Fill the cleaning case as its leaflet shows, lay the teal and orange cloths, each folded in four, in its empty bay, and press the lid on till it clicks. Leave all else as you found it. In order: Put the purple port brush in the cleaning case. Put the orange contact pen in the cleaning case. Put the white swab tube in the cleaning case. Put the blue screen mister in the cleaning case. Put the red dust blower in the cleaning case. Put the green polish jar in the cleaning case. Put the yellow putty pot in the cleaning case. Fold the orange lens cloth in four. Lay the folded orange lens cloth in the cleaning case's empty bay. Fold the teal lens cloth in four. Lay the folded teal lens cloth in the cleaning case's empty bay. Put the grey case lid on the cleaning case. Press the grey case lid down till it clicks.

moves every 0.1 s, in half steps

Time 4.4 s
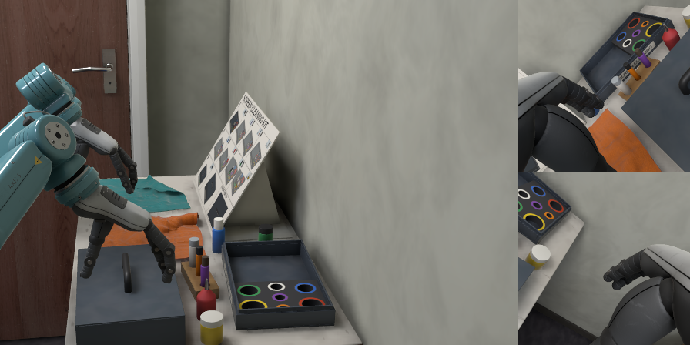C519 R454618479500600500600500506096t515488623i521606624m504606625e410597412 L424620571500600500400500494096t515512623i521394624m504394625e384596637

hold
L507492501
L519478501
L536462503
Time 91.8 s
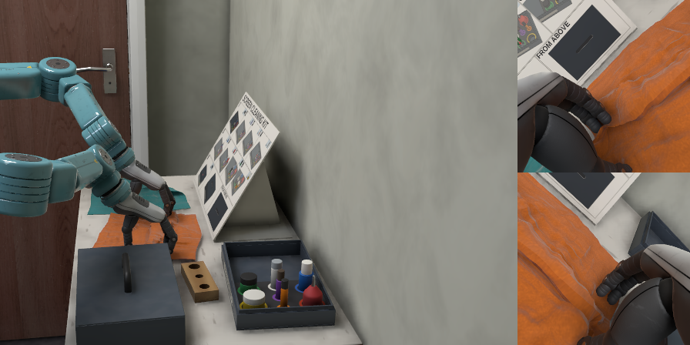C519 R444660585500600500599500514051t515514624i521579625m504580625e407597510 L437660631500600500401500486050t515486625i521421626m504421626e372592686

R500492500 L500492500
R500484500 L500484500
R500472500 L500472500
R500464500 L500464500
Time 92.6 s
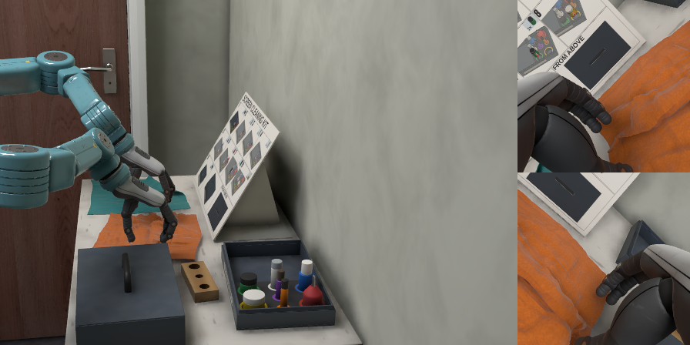C519 R444652585500600500599500514051t515514624i521579625m504580625e407593509 L437652631500600500401499486050t515486625i521421626m504421626e371587687

R500516500 L502514499
R500518500 L500518500e503504496
R500510500 L500512500
hold
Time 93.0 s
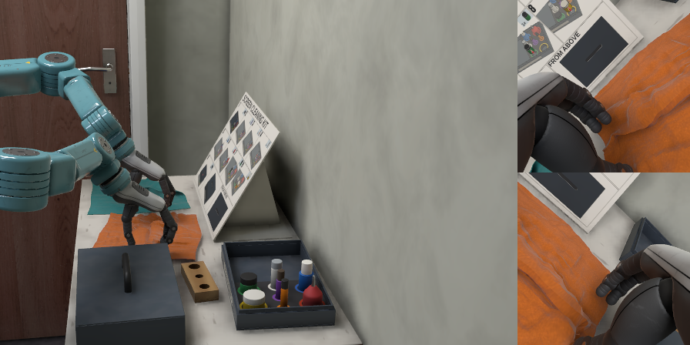C519 R444654585500600500599500514051t515514624i521579625m504580625e407594509 L437654631500600500401500486050t515486625i521421626m504421626e371588686

hold
R500512500498500501500 L500510500
R501522502e501504506 L500522500
R501528502e501506506 L500528500
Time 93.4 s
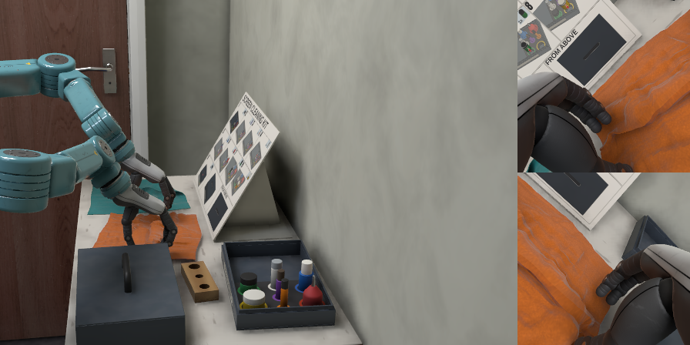C519 R444657585499600499599501514051t515514624i521579625m504580625e407595510 L437657631499600500401499486050t515486625i521421626m504421626e371589686

R500524500 L500526500
R497524499 L498522501
R500518500 L498518501
R500510500
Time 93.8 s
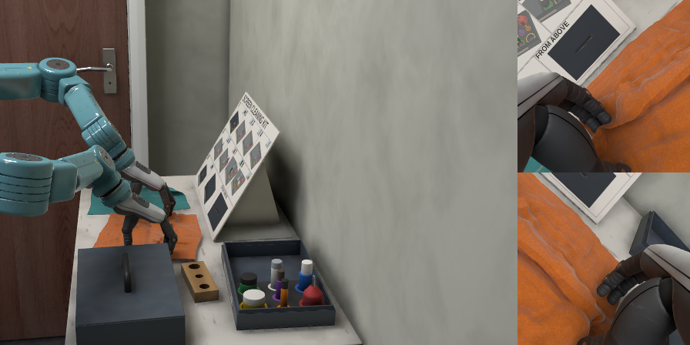C519 R444661585500600500599500514051t515513624i521579625m504579625e407597511 L437661631500600500401500486050t515486625i521421626m504421625e372592686

Rt500501500m500500501 L500508500
R500508500499500503500
Li501500500
Ri501501500
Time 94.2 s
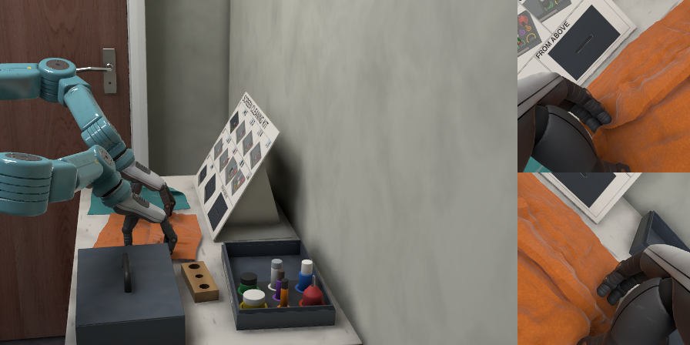C519 R444661585500600500599500514050t515514624i521579625m504579625e407597511 L437661631500600500401500486050t515486625i521421625m504421625e372592686

Rt500503500i501498500m500498500 Lt500497500i500503500m500502500
Rt500505500i500495500m500495500 Lt500495500i500505500m500505500
hold
Rt500505500i500495500 L498508501t500495500i500505500m500505500
Rt500505500i500495500m500496500 Lt500495500i500505500m500505500
